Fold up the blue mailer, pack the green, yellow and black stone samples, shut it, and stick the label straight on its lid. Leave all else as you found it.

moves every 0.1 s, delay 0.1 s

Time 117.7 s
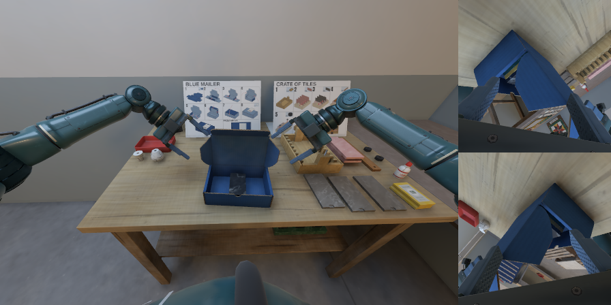C537 R546574353430571506553558438091e612554282 L476574356571570494562442553091e395547299 E506537

hold
R490499503500499500503e496495504 L508499501500499500503
R481498505e490495510 L517499501
R479499504 L520499500
R480500502 L519499499
R482500501 L518500499
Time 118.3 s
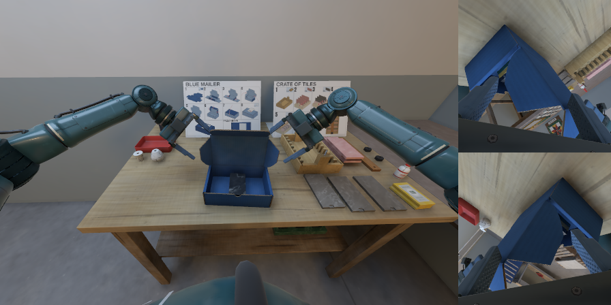C537 R538574355430571505554558438094e608553286 L484574356571571495562442553094e399547302 E506537

R484500501 L517500499
R485500501 L515500499
R486500501 L514500499
R488500500 L511500499
R491500500 L509500499
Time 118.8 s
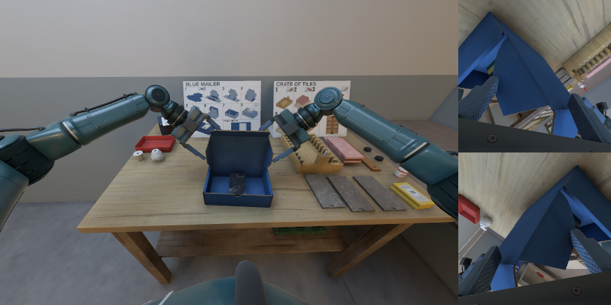C537 R530574355430571505554558439094e604553289 L491574356571571494562442553094e403547304 E506537

L505500500
hold
R500500500500500500500
hold
R500500500500500500496 L500501499500499500496
R500502497 L498502496
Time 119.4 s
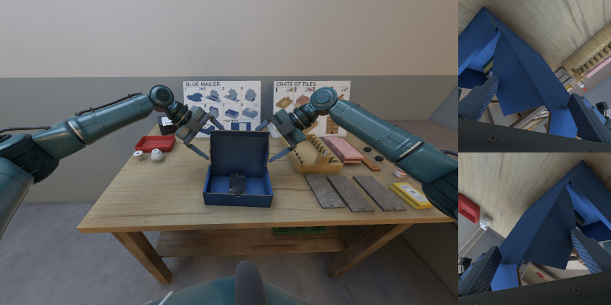C537 R529574355430571505554558439094e604553289 L493574356571571495562442554094e403547305 E506537

R500505493500499500491 L496504493500499500490
R502508489 L496507489
R503509487500500500488 L496510486500500500488
R503510486 L495511487
R503511487500500500486 L495511488500500500486
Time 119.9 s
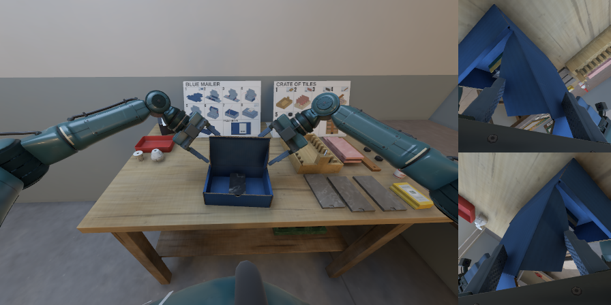C537 R529578350430571504555558439070e608556285 L491577351571571496561442554070e398549301 E506537

R504511489 L495511489e491500493
R504512489500500500489e509504491 L495511490499500500490
R503511490e508502492 L497510490499501500491
R502512490499500500495e507503492 L497511490500501500495
R501512490 L498512490
